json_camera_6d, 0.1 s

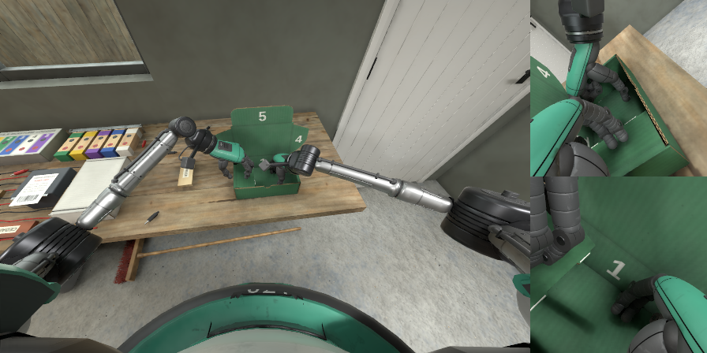R 42 4 652, -13 63 77, -22 -77 60, 48, tips 15 15 124, 24 80 125, 6 78 124, -10 40 67, -21 39 59. L -91 -6 592, 7 61 79, -99 13 -2, 39, tips 15 -20 124, 24 -74 126, 7 -74 125, -10 -40 66, -21 -39 60. Base. Head 1 50. Camera 533, 0 -62 -79
{"right": {"position": [0.042, 0.004, 0.652], "rotation": [-0.966, 0.096, -0.238, -0.224, -0.771, 0.596], "gripper": 0.048, "thumb": [0.015, 0.015, 0.124], "index": [0.024, 0.080, 0.125], "middle": [0.006, 0.078, 0.124], "ring": [-0.010, 0.040, 0.067], "little": [-0.021, 0.039, 0.059]}, "left": {"position": [-0.091, -0.006, 0.592], "rotation": [0.114, 0.784, -0.610, -0.991, 0.130, -0.018], "gripper": 0.039, "thumb": [0.015, -0.020, 0.124], "index": [0.024, -0.074, 0.126], "middle": [0.007, -0.074, 0.125], "ring": [-0.010, -0.040, 0.066], "little": [-0.021, -0.039, 0.060]}, "base": [0.000, 0.000, 0.000], "head": [0.016, 0.866]}

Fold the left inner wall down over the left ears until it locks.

{"right": {"position": [0.043, 0.016, 0.665], "rotation": [-0.965, 0.095, -0.244, -0.231, -0.749, 0.621], "gripper": 0.061, "thumb": [0.014, 0.013, 0.124], "index": [0.024, 0.079, 0.125], "middle": [0.007, 0.097, 0.128], "ring": [-0.010, 0.040, 0.067], "little": [-0.021, 0.039, 0.059]}, "left": {"position": [-0.095, -0.003, 0.602], "rotation": [0.121, 0.812, -0.570, -0.992, 0.081, -0.095], "gripper": 0.040, "thumb": [0.015, -0.020, 0.124], "index": [0.024, -0.073, 0.125], "middle": [0.007, -0.076, 0.126], "ring": [-0.010, -0.040, 0.066], "little": [-0.022, -0.039, 0.059]}, "base": [0.000, 0.000, 0.000], "head": [0.017, 0.864]}
